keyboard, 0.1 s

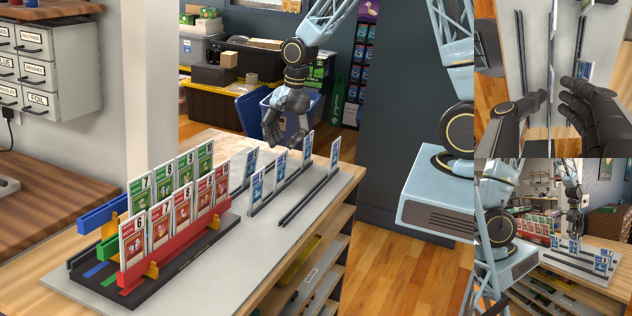R 174 551 1412, -7 100 4, -86 -8 51, 21, tips 0 -23 176, 30 21 178, 0 21 178, -30 22 178. Base. Camera 743, 2 40 92, 100 -5 0

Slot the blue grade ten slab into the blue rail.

> f2
